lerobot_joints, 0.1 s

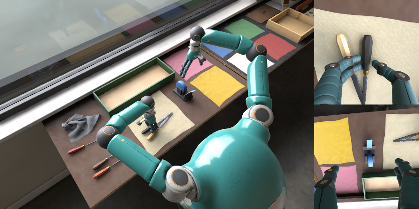R joints 132 77 -85 89 -70 99 131, 543 -274 250, 0 0 -100, 0 100 0, 126, tips 0 -75 146, 12 74 147, -12 74 147. L joints 118 50 -94 101 -85 72 76, 495 72 21, -1 -1 -100, 100 3 -1, 23, tips 0 21 145, 12 -21 146, -12 -19 146. Torso joints 370. Base. Camera -69 425 1119, 49 -35 -80, -61 -79 -2
{"right_j1.pos": 132.3, "right_j2.pos": 76.9, "right_j3.pos": -85.0, "right_j4.pos": 88.7, "right_j5.pos": -70.2, "right_j6.pos": 98.6, "right_j7.pos": 131.4, "right_grip.pos": 100, "right_thumb_x.pos": 0.0, "right_thumb_y.pos": -74.9, "right_thumb_z.pos": 145.6, "right_index_x.pos": 11.5, "right_index_y.pos": 73.6, "right_index_z.pos": 146.7, "right_middle_x.pos": -11.5, "right_middle_y.pos": 73.6, "right_middle_z.pos": 146.7, "left_j1.pos": 117.8, "left_j2.pos": 50.4, "left_j3.pos": -93.6, "left_j4.pos": 100.8, "left_j5.pos": -84.9, "left_j6.pos": 71.8, "left_j7.pos": 76.3, "left_grip.pos": 19, "left_thumb_x.pos": 0.0, "left_thumb_y.pos": 20.6, "left_thumb_z.pos": 144.6, "left_index_x.pos": 11.5, "left_index_y.pos": -20.6, "left_index_z.pos": 146.2, "left_middle_x.pos": -11.5, "left_middle_y.pos": -19.4, "left_middle_z.pos": 146.0, "t1.pos": 369.8, "forward.pos": 0.0, "left.pos": 0.0, "turn_left.pos": 0.0}

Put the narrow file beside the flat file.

{"right_j1.pos": 132.3, "right_j2.pos": 76.9, "right_j3.pos": -85.0, "right_j4.pos": 88.7, "right_j5.pos": -70.2, "right_j6.pos": 98.6, "right_j7.pos": 131.4, "right_grip.pos": 100, "right_thumb_x.pos": 0.0, "right_thumb_y.pos": -74.9, "right_thumb_z.pos": 145.6, "right_index_x.pos": 11.5, "right_index_y.pos": 73.6, "right_index_z.pos": 146.8, "right_middle_x.pos": -11.5, "right_middle_y.pos": 73.6, "right_middle_z.pos": 146.8, "left_j1.pos": 118.1, "left_j2.pos": 50.6, "left_j3.pos": -93.4, "left_j4.pos": 100.9, "left_j5.pos": -84.6, "left_j6.pos": 72.1, "left_j7.pos": 76.3, "left_grip.pos": 21, "left_thumb_x.pos": 0.0, "left_thumb_y.pos": 22.6, "left_thumb_z.pos": 144.6, "left_index_x.pos": 11.5, "left_index_y.pos": -22.6, "left_index_z.pos": 146.2, "left_middle_x.pos": -11.5, "left_middle_y.pos": -22.4, "left_middle_z.pos": 146.0, "t1.pos": 369.8, "forward.pos": 0.0, "left.pos": 0.0, "turn_left.pos": 0.0}
